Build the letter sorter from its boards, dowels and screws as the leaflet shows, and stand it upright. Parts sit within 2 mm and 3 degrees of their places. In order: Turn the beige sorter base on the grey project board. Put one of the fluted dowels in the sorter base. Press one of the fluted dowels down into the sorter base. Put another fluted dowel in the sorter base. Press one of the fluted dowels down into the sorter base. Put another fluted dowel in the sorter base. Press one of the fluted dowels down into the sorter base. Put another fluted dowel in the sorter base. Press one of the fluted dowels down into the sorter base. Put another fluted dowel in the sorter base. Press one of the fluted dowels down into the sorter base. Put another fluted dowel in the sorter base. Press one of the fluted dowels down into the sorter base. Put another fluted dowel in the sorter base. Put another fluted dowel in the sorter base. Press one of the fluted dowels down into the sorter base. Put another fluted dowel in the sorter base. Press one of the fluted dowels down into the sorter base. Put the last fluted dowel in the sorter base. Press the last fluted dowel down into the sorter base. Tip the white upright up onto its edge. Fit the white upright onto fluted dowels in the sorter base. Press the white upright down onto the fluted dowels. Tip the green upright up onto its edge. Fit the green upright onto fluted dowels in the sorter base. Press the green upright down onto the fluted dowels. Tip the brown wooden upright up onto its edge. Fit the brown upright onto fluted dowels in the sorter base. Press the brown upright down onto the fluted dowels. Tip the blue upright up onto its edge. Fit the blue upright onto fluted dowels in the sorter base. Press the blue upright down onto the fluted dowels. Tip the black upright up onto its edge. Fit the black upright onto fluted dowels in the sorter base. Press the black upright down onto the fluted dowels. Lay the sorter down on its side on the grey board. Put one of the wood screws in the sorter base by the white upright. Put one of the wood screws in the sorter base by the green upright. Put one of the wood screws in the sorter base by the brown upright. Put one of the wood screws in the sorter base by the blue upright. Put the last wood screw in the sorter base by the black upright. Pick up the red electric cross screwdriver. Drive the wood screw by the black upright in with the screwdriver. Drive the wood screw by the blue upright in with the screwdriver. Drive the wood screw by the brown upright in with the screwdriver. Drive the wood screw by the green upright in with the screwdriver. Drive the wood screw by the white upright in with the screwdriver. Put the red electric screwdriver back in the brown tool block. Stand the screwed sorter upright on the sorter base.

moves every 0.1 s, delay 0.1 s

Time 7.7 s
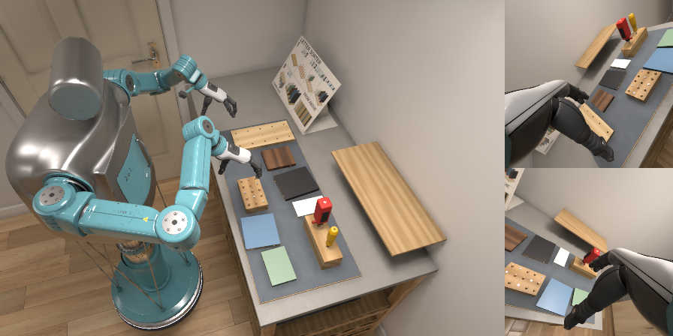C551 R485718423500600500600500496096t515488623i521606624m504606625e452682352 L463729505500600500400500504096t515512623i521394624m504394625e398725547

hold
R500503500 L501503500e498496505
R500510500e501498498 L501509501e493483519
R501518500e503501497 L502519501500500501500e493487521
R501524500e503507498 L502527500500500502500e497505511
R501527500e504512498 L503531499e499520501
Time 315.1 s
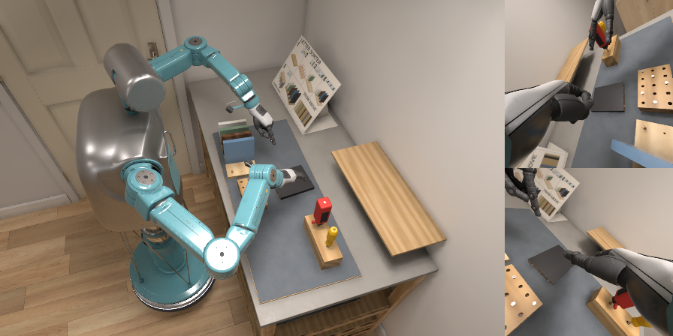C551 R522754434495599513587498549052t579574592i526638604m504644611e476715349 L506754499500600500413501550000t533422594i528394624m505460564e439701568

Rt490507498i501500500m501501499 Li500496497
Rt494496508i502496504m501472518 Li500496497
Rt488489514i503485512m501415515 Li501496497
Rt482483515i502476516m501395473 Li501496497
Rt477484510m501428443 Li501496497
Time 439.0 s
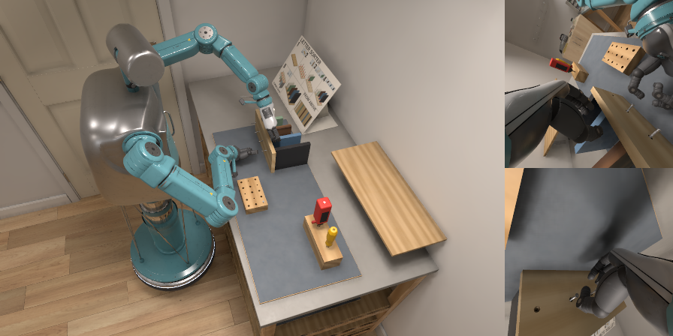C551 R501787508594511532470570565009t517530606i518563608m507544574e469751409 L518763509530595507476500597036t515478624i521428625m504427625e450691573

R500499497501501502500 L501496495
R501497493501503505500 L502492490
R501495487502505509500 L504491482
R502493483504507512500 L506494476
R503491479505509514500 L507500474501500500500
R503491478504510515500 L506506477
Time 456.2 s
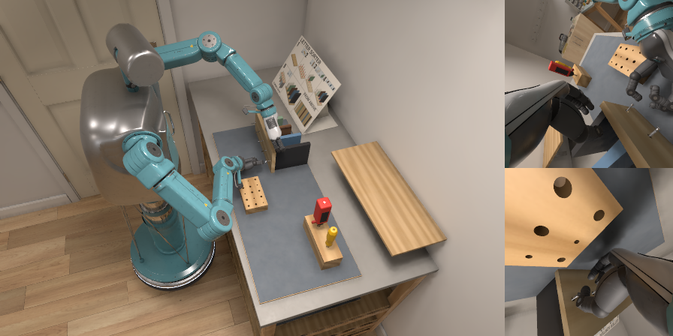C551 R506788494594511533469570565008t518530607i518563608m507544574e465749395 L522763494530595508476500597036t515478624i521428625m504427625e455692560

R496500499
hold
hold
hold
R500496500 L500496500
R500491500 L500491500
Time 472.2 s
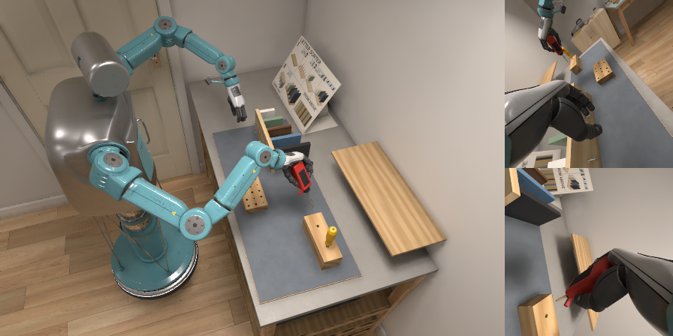C551 R537738434544586474570486570036t516520624i521571626m504571626e454728382 L480758531501600499447501585030t515475624i521430626m504431625e408690585

R483499522490488491500t502532490i499476492m501488496e499502499 L517502484500482499500e513480481
R483500522490488490500t502538486i499472490m501486495 L518502484500482499500e515480478
R482500521491487490500t503541484i499471489m501485494 L518502485500482499500e514482477
R482501520490487490500 L517501484499482499500e514483475
R480502519490488490500t503540485 L517501484499482499500e515484472
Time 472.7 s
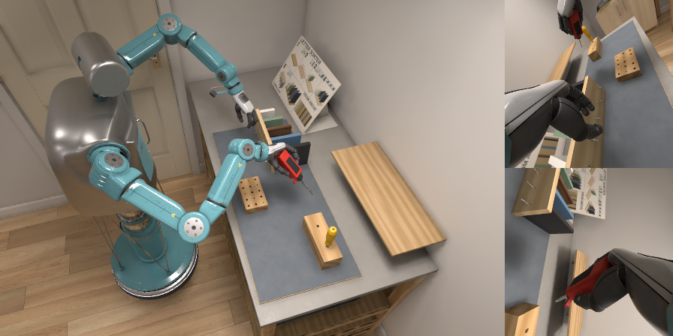C551 R528738446565571472549489587035t516521624i519571625m504571625e452730380 L489760523501600500422501563030t515475624i521430626m504431625e415682575

R476501519490488490500t502539486 L517501484500482499500e515483468
R470501517490488491500t502537487i501473491m500486495 L517502484500482499500e515485465
R466501516490488491500t501534489i501475492m500487496 L517502484499482499500e514489465
R465501515490487490500t501532490i501476492m500488496 L518501484499481499500e513497470
R464502515490487490500t500530491i500477493 L518501484500481499500e512505476
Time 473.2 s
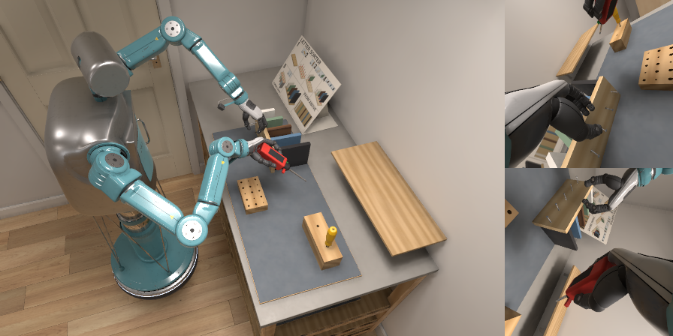C551 R514738455582552477527500596036t516521624i521571625m504571626e450732378 L498761514503600500406503535030t515475624i521430626m504431625e422675559

R464504515490488490500t500529491i499478493m501489496 L518501483500482498500e512510479
R465510515490488490500t500528492i499479493 L517502483499482498500e511513481
R466519515490488491500 L517502484499482499500e511516481
R467529515490488491500t501531490i499477492m500488495 L518502484500482499500e512518478
R467536515490487490500t501533489i499476492m500487495e492510500 L517501485500482499500e511520477
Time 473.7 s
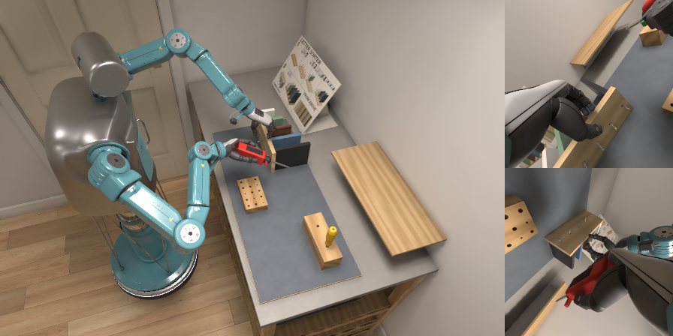C551 R496744464594533489506515599036t516520624i521571625m505571626e447736376 L508762506504600500400504502030t515475624i521430626m504431625e429680547

R467540515490487490500t501535488i499475491e484523499 L516502485500483499500e509521478
R468541515490488490500t502536487i499473491m501486495e480528501 L513502488500486499500e507519480
R468542515490488490500e481525503 L509501491500491499500e505514485
R468541515490487490500e485519503 L504500495500495499500e502508492
R468542515490487490500e485518504
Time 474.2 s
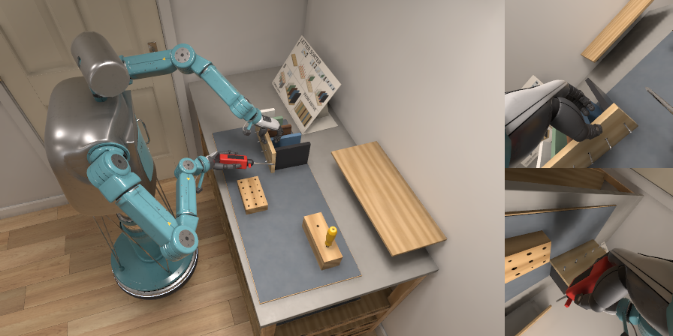C551 R480765473599514507489534594035t515521624i520571625m504571625e439747376 L514762499505600501403505478030t515475624i521430626m504431625e433690537

R472539514490488491500
R477535513491490492500t501535488i500474491m500486495 L500500500
R487528511494492494500
R498519508496495497500t501534489
R505511505498498499500
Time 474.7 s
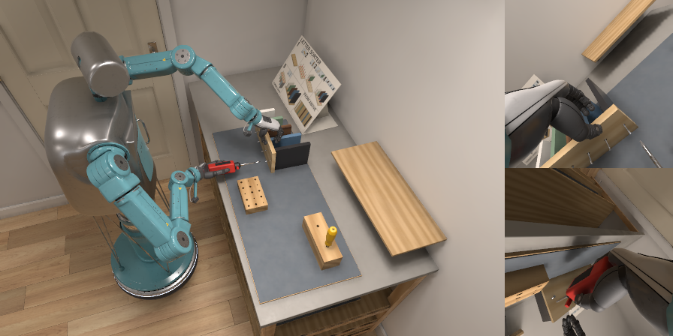C551 R468782480597502524479549584035t515521624i520571625m504571625e432755379 L515762499505600501403505477030t515475624i521430626m504431625e433691536

R508505503t501532490i501475492m501487496 L500500500
R506502502
hold
Rt501531490i498477492
hold
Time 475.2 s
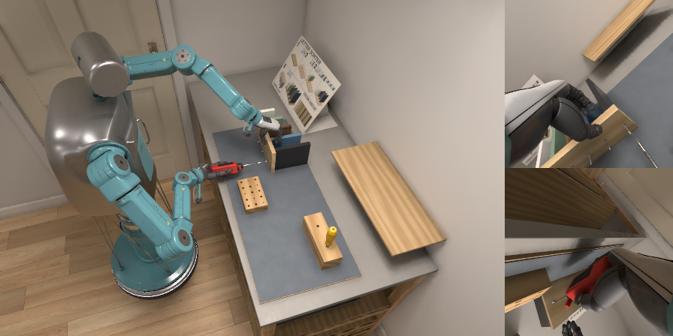C551 R471785481597501525478550584036t515521624i522571626m505572626e433756381 L515762499505600501403505477030t515475624i521430626m504431625e433691536

Rt501530491i499477493m500488496
Rt502532490i500476492m500487495
R502500500500499500500 L500503500500499500500
R504500500i498476492 L501507500e500509502
R505501500500499500500 L501513500e502516502
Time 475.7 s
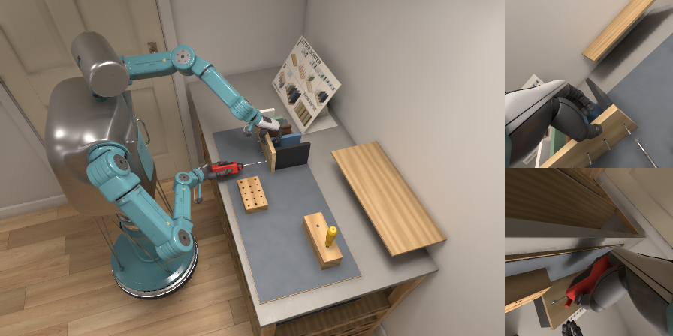C551 R471785481597501525477550584036t515521624i522571626m505572626e433756381 L515763499505600501403505476030t515475624i521430626m504431625e433691536

R504500501500499501500 L501517501e502519502
R503500500 L500520501e501521503
R501499500 L500521500e501522501
Rt502533490i499475492 L500522500e500523501
L500521500e500522500
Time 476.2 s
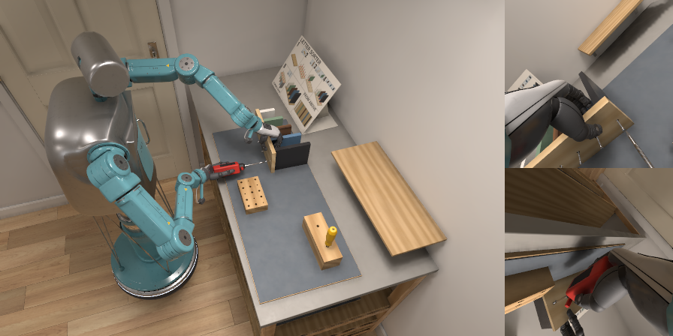C551 R473785482597502526476550583036t515521624i521571625m504572625e434755380 L515773499505600501403505476030t515475624i521430626m504431625e434701537

L500517500e499518500
L500511500e499512500
L499506500
hold
Rt502532490i499476492
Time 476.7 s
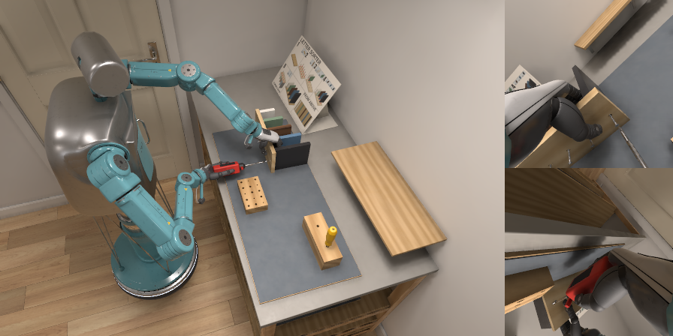C551 R473785482596502526476550583036t515521624i521571626m504572625e434755380 L515780499505600501403505476030t515475624i521430626m504431625e434709537

Lt500496500i500503500m500502500
Lt500494500i500506500m500504500
Li500506500m500504500
Rt503533489i499475491 Lt500495500i500506500m500504500
Lt500496500i500506500m500504500
Lt500496500i500506500m500504500
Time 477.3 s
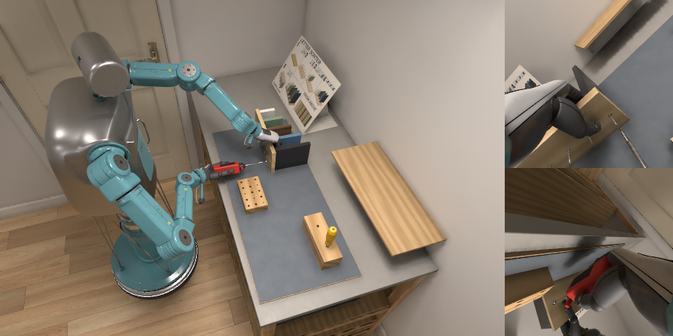C551 R473785482596502526476550583036t515521624i521571625m504572625e434755380 L515780499505600501403505476018t515469625i521437626m504435625e434709537

Rt503534488i499474491m500486495 Li500501500m500504501
L500500499t500500499m500504500
Lt500497499i500504499m500500499
Lt502478492i499517494m500506496
Lt505461481i498528487m500512494
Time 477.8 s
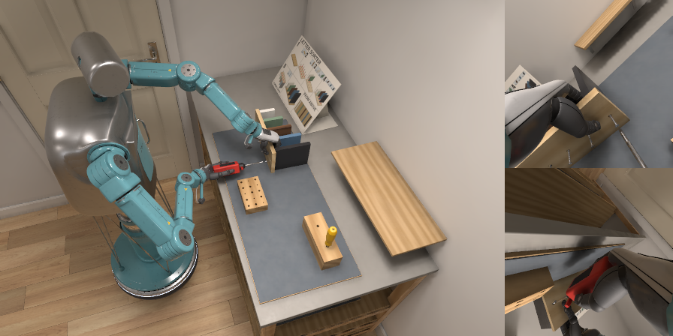C551 R473785482596502526476550583036t515521624i520571625m504571625e434755380 L515779499505600501403505476014t515468624i521439626m504439626e434709537

Rt502535488 Lt508451469i497536480m500517492
Li497535479
hold
Lt508455472i498533481m503515492
Lt507459476i498530484m503513493
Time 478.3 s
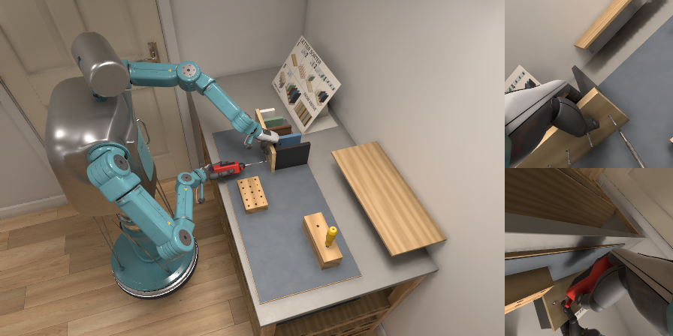C551 R473785482596502526476550583036t515521624i520571625m504572625e434755380 L515780499505600501403505476009t514465624i521441626m502441624e434709536

R500500500t502534489 L500500500t506463480i498527486m502512494
R501500500 L498503500500500501500t505466483i499525488m501511495
R502500501 L496508500500500502500t504468485i498524489m501510496e499508501
R503499501 L494512500500500503500t504470486i499524489m501510496e498511502
R503499501 L492515500e499512502
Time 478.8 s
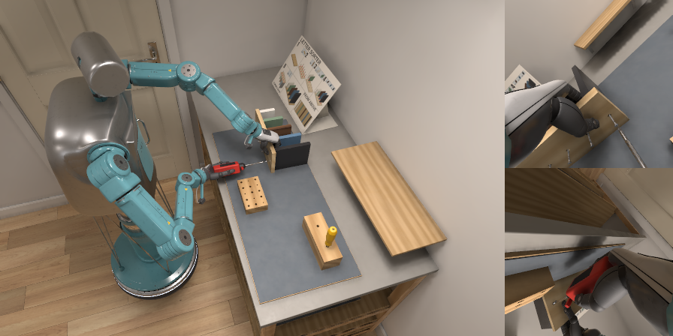C551 R473785482597502526476550583036t515521624i520571625m504571625e434755380 L515780499505600501403505476010t515465624i521441626m504440625e434710537

R504499501 L492516499500501503500t504469485e498512502
R505499501 L493515499500502503500t505465482i500529486m501513494e498512502
R507499502 L493516499500502503500t507460476i500534482m501516492e498512502
R508499501 L492516498500502503500t508457472i500537479m501518491e498511502
R509499501 L492517497500503503500t507457472i498538479m500519491e498510502
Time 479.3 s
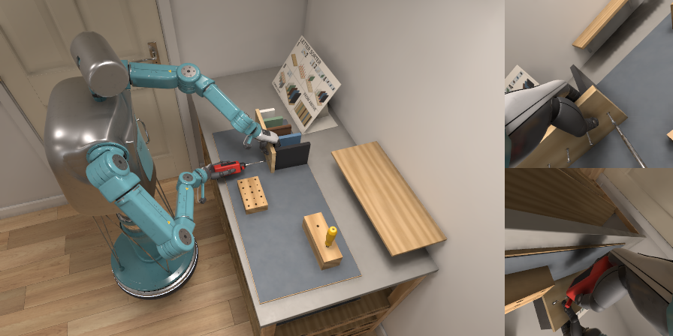C551 R474785482596502527476550583036t515521624i520571625m504571625e435754381 L514780499504600501403504478009t515462623i521438626m505437625e433713538

Lt507457472i498539479
L492517496500502504500
hold
R508498500 Lt506459473i498539479
Lt506460474i498538480m501519492
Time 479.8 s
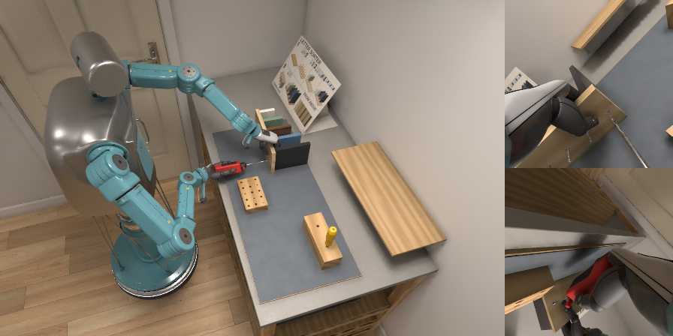C551 R474785482596503526476550583036t515521624i520571625m504571625e435754381 L514780499504600502402504480009t516460622i521437627m504437625e433714539

hold
Lt506461476i498537481m500518492
R508498501
hold
R509498501500500499500
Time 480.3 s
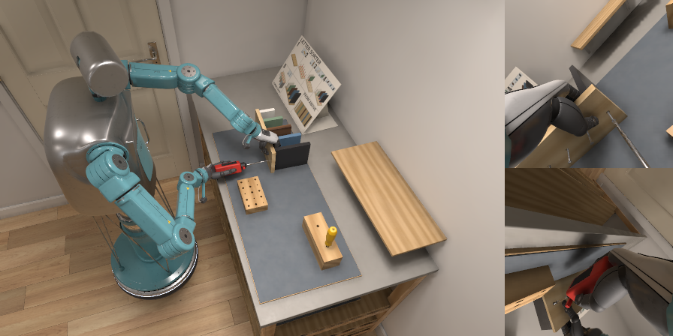C551 R475785483596503526476550583036t515521624i520571625m504571625e435754381 L514780499504600502402504480009t516460622i521437627m505437625e433714539

L492517496499502504500
hold
R509498501 Lt505462477
hold
hold
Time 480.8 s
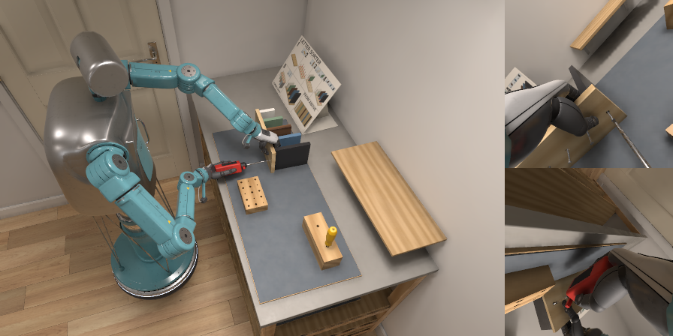C551 R475785483596502526476550583036t515521624i520571625m504571625e435754381 L514780499504600501402504481009t516460622i521436627m504437625e433714539

R510498501
hold
hold
hold
R510498501
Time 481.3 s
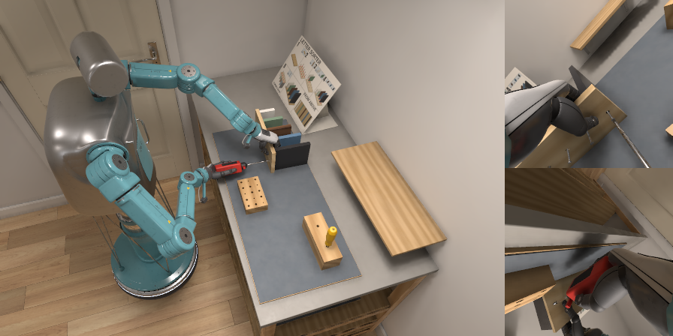C551 R475785483596502526476550583036t514521624i520571625m504571625e435754382 L514780499504600501402504481009t516460622i521436627m504437625e433714539

hold
hold
R510498501
hold
R510498501
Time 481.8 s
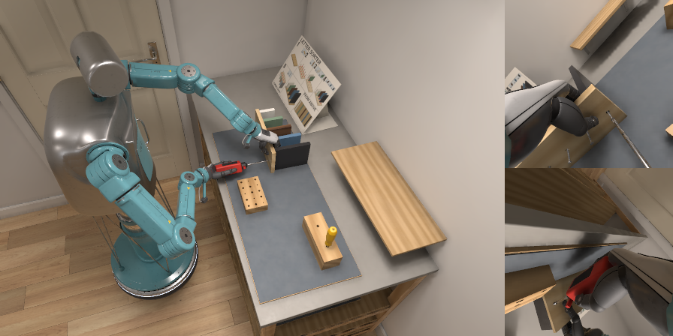C551 R475786483596502526476550583036t514521624i520571625m504571625e435754382 L514780499504600501402504481009t516460622i521436627m504436625e433714539

hold
R511497501
L492517496499502504500
Rt505535488i500476492
R511498501
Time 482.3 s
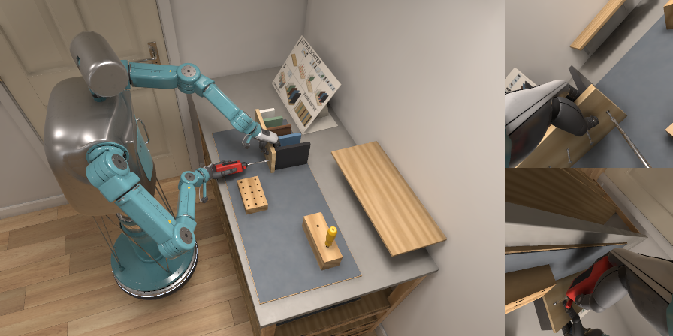C551 R476785483596503526476550583036t514521624i520571625m504572625e435754382 L514780499504600501402504482009t516460622i521436627m504436625e433714539

R511498501 L492517495
R511498501t504536488i500475492
hold
R511498501
hold
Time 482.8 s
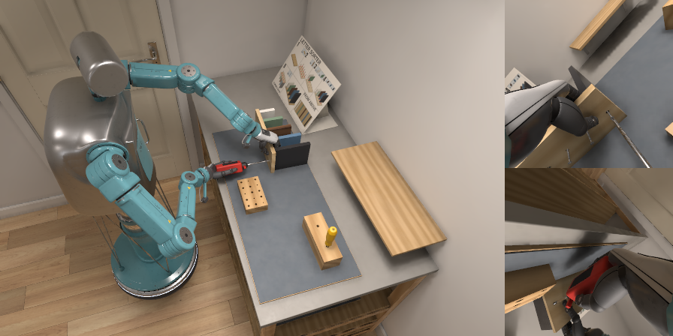C551 R476785483596502526476551583036t514521624i522571625m504572625e436754382 L514780499504600501402504482009t516460622i521436627m504436625e433714539

R512498501
L491517495
hold
hold
hold
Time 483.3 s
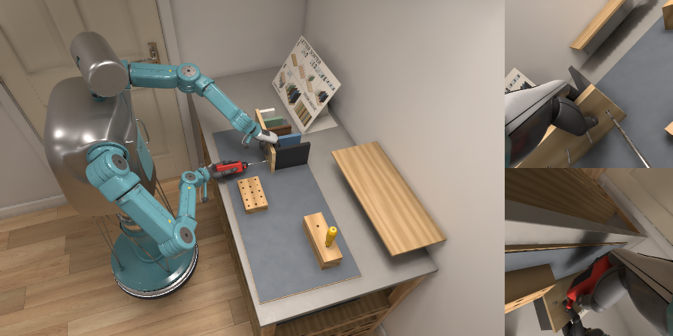C551 R476786483596502527476551583036t513521624i522571625m504572625e436754382 L513780499504600501402504482009t516459622i521436627m504436626e433714540

hold
hold
hold
hold
hold
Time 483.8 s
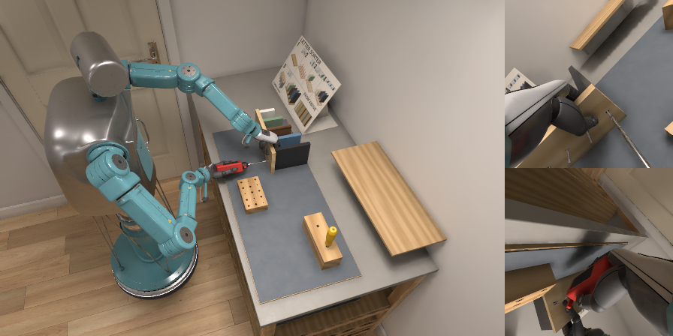C551 R476785483596502527476551583036t513521624i522571625m504572625e436754382 L513780499504600501402504482009t516459622i521436627m504436626e433714540

R511498500
L492517495499502504500
hold
hold
R511498500501500500500
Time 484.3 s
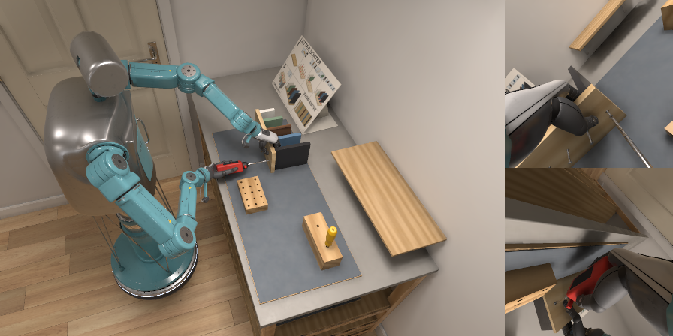C551 R476785483596502527476551583036t512521624i522571625m504573625e436754382 L513780499504600501402504483009t516459622i521435627m504436625e433714540

R512497500
hold
hold
R512498501
hold
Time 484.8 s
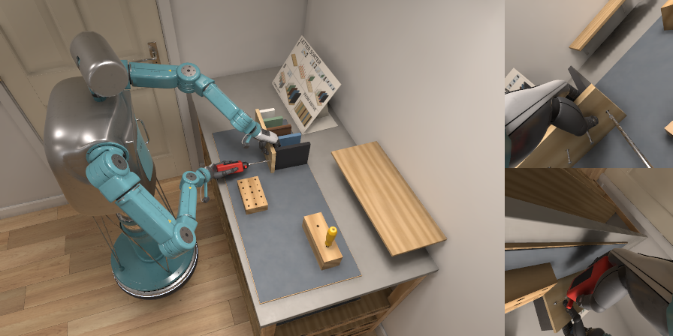C551 R477785483596503527475550583036t512521624i522570625m504573625e436753382 L513780499504600501402504483009t516459622i521435627m504436625e433714540

R512498500 L492518495
R513498500
hold
R513497500501500500500 L492518494
hold
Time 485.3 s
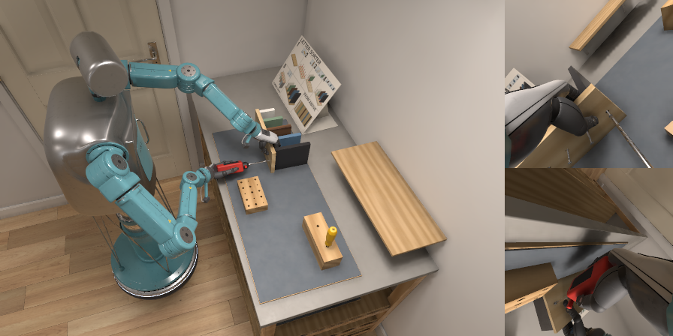C551 R477785483596503527475550583036t512521624i522570625m504573625e436753382 L513780499504600501402504483009t516459622i521435627m504436625e433714540

hold
R513498501 L492518494500502504500
R514498501
hold
hold
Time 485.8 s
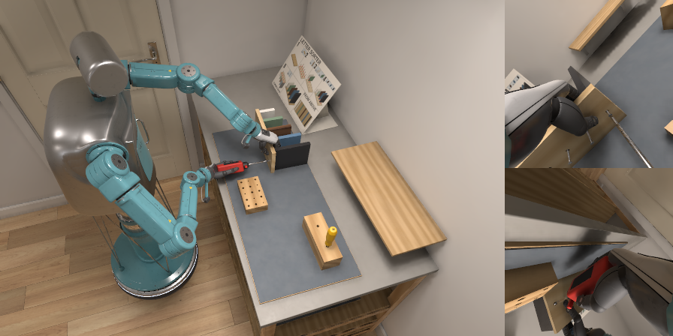C551 R477785483596503527475550583035t511521624i522570625m504573625e436753382 L513781499504600502401504484009t516459622i521435627m504436625e433714540

R514497500
L492519494
R514497501
R514497501501500499500
hold
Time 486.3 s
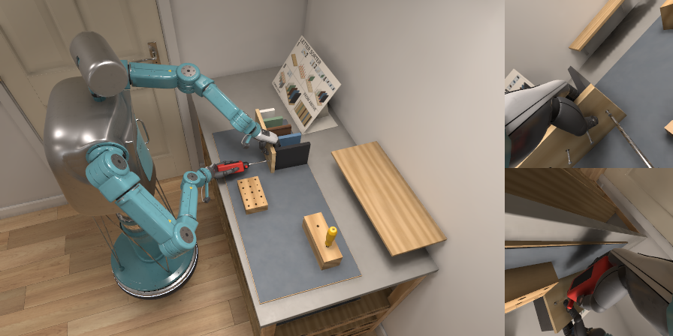C551 R477785483596504528474550583036t511521624i523570625m504573625e437753381 L513781499504600502401504484009t516459622i521435627m504436625e433714539

R515497500 L492519494499502504500
hold
R515497501
R515497501 Lt506462476
hold
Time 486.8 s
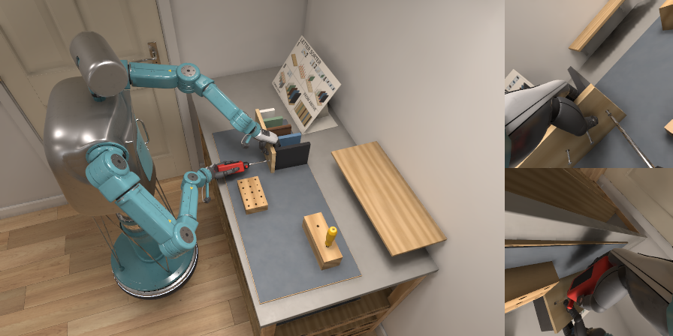C551 R478785483596503528474551582035t511521624i523570625m504573625e437753381 L513781499504600501401504484009t516459622i521435627m504436625e433714540

R515497501502500500500
hold
R516497501
L492520494
R516496501
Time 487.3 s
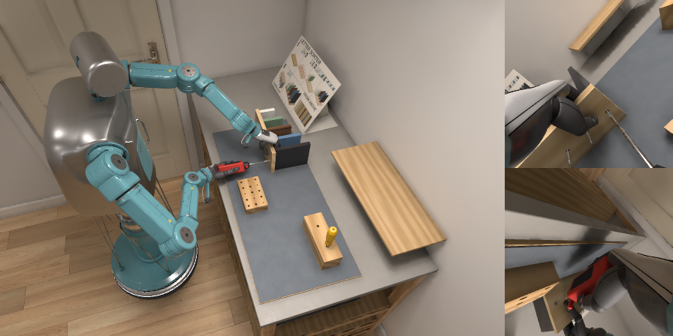C551 R478785483596504528474550582035t510521624i523570625m504573625e437753381 L513781499504600501401504484009t516459622i521435627m504436626e433714540

hold
hold
R516497501
hold
hold
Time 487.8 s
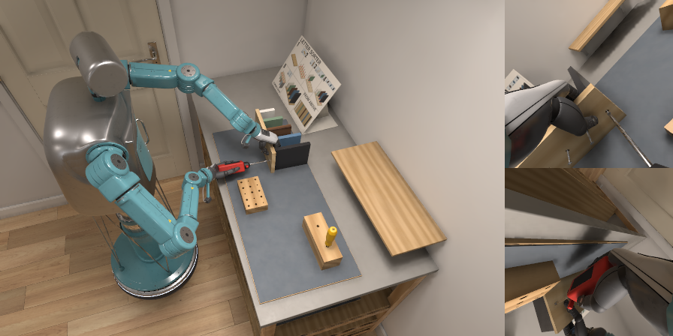C551 R478785483596504528473550582035t510521624i523570625m505573625e437752381 L513781499504600501401505484009t516459622i521435627m504436626e433714540

hold
hold
hold
hold
hold
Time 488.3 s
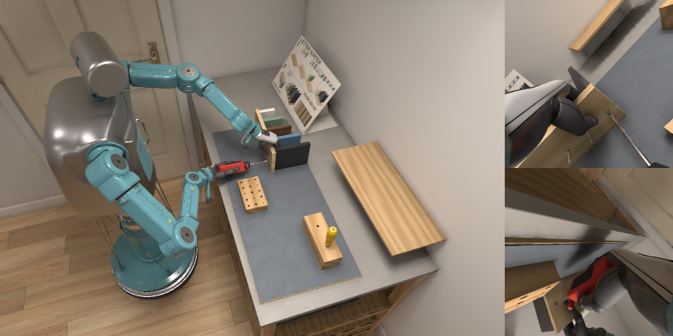C551 R478785483596504529473550582035t510521624i523570625m505573625e437752381 L513781499504600501401505484009t516459622i521435627m504436626e433714540

hold
hold
R515497501
L492520493499502504500
hold
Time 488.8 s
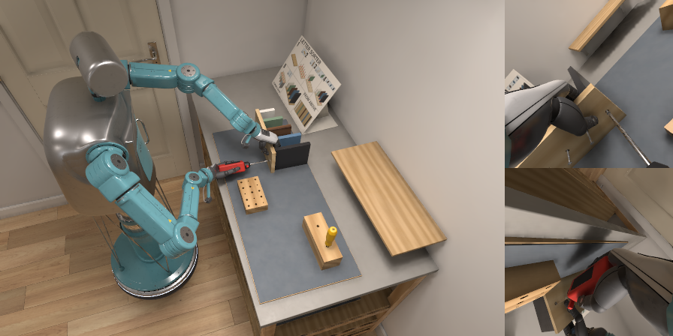C551 R479785483596504529473550582035t510521624i523570625m505573625e437752381 L513781499504600501401505484009t516459622i521435627m504436626e433714540

R516497501
hold
hold
hold
R516496501
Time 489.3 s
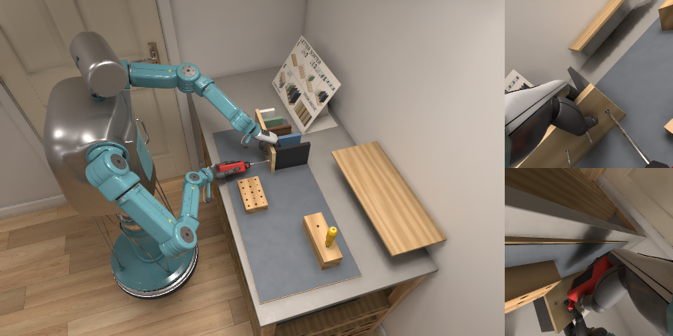C551 R479785483596504529473550582035t509521624i523570625m505573625e437752381 L513781499505600501401505485009t516459622i521435627m504436626e433714540

R516496501502500499500
R516497501
R517497501
hold
hold
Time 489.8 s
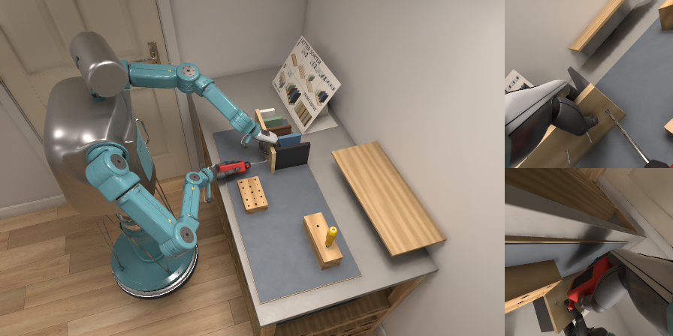C551 R479785483596504529473550582035t509521624i523570625m505573625e437752381 L513781499505600501401505485009t516459622i521435627m504436626e433714540

hold
R517497501
hold
R517496501
hold
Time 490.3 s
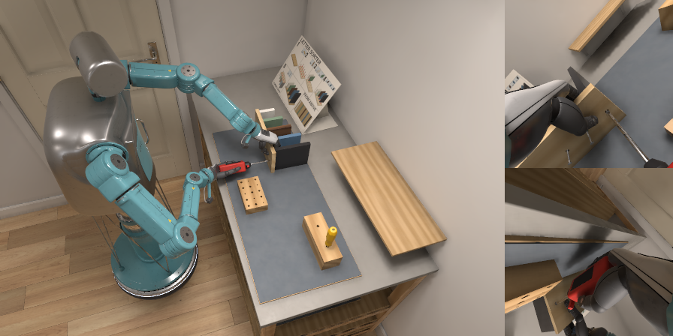C551 R479785483596504529473550582035t509521623i523570625m505574625e437752381 L513781499505600501401505485009t516459622i521435627m504436626e433714540

R517496501
R518497501
hold
hold
R518496502
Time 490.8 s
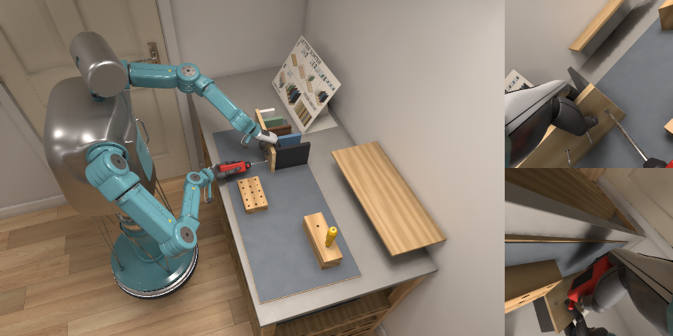C551 R480785483596504529473550582035t509521623i523570625m505574625e437752381 L513781499505600501401505485009t516459622i521435627m504436626e433714540

L492520492
hold
R518496501
hold
hold
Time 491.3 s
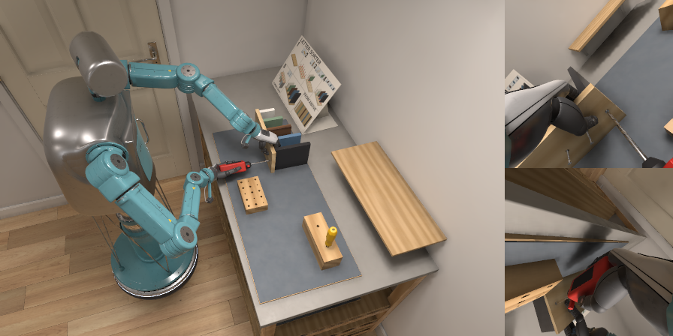C551 R480785483596504529473550582035t509521623i523570625m505574625e438752381 L513781499505600501401505484009t516459622i521435627m504436626e433714540

hold
hold
hold
hold
hold
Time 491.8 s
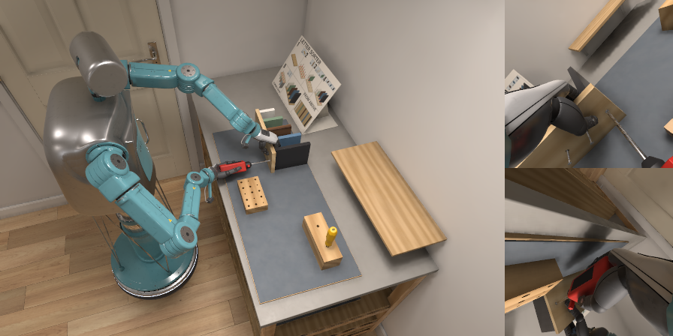C551 R480785483596504529473550582035t509521623i523570625m505574625e438752381 L513781499505600501401505484009t516459622i521435627m504436626e433714540

R518497501
hold
R518496501503501499500
hold
R518496501 L492519492
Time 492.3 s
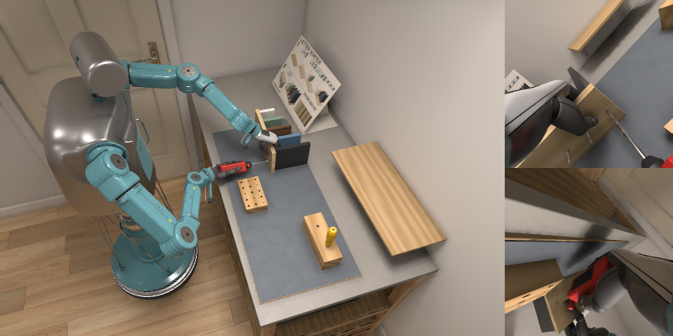C551 R480785483596504529473550582035t509522623i523570625m505574625e437752381 L513781499505600501401505484009t516459622i521435627m504436626e433714540

hold
L492519491
hold
hold
hold
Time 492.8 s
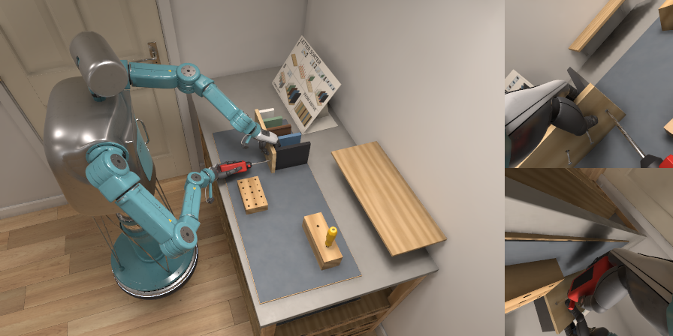C551 R481786483596504529473550582035t508522623i523570625m505574625e437752381 L513781499505600501401505484009t516458622i521434627m504435626e433714540

hold
hold
hold
hold
hold
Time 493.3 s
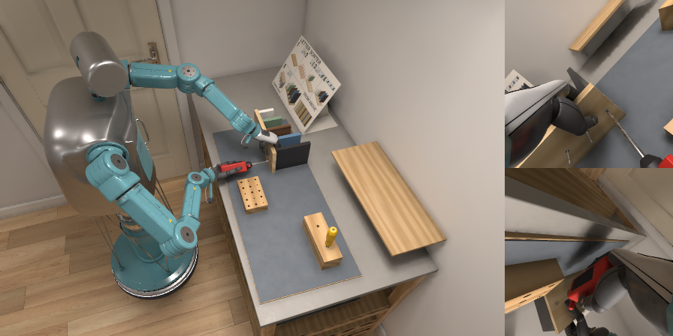C551 R481786483596504529473550582035t508522623i523570625m505574625e438752381 L513781499505600501401505484008t516458622i521434627m504435626e433714540

hold
hold
hold
hold
hold
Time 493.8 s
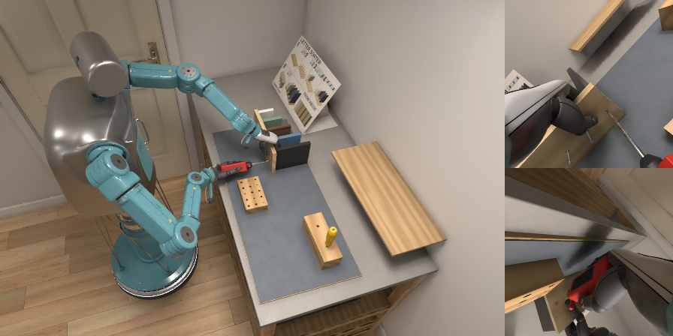C551 R481786483596504529473550582035t508522623i523570625m505574625e438752381 L513781499505600501401505484008t516458622i521434627m504435626e433714540

hold
hold
hold
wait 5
R517496501502500499500
L490519492499501505500
